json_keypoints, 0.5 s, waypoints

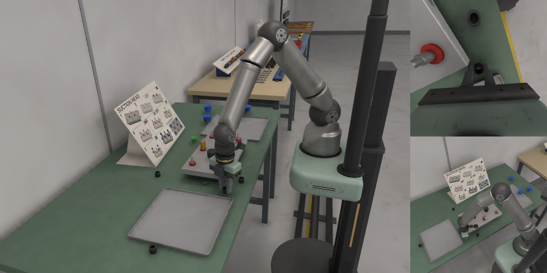R 351 313 24, 0 0 -100, -93 37 0, 21. Base. Camera 60 1218 700, 33 -84 -44, -94 -35 -5
{"arm": {"points": [350.4, 313.2, 143.7, 369.6, 305.4, 23.8, 331.9, 320.4, 23.6]}, "base": [0.0, 0.0, 0.000]}

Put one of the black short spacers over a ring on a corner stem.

{"arm": {"points": [361.2, 290.1, 267.0, 371.0, 286.2, 147.1, 352.4, 293.6, 147.0]}, "base": [0.0, 0.2, 0.000]}
